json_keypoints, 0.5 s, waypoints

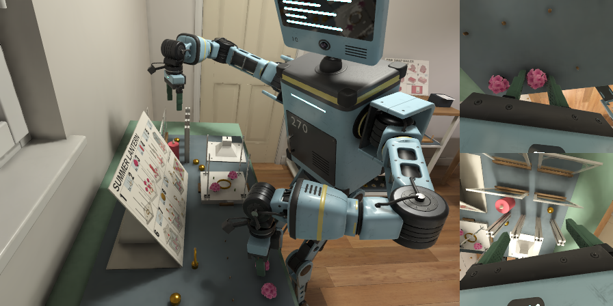R 484 -400 1092, 1 1 -100, 0 -100 -1, 110. L 475 294 892, -12 13 -98, -73 -68 0, 41. Base. Camera 827 648 1514, -45 -73 -51, -88 47 8
{"right": {"points": [483.5, -401.0, 1212.1, 484.2, -335.4, 1092.4, 484.2, -465.4, 1091.8]}, "left": {"points": [489.5, 278.2, 1009.9, 452.6, 272.6, 891.8, 497.2, 314.6, 891.8]}, "base": [0.0, 0.0, 0.000]}

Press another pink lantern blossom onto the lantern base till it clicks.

{"right": {"points": [483.5, -401.3, 1212.2, 484.3, -335.6, 1092.5, 484.2, -465.6, 1091.9]}, "left": {"points": [491.3, 274.3, 1030.5, 460.4, 274.0, 912.4, 493.4, 305.1, 912.4]}}
